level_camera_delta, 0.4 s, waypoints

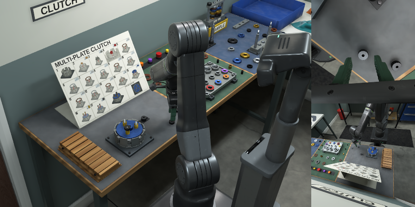R 95 1030 1235, 0 100 -1, -10 1 99, 44. Base. Camera 1945, 1 62 79, 100 -2 0

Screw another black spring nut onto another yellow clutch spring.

R501537500501499500500 B500500500
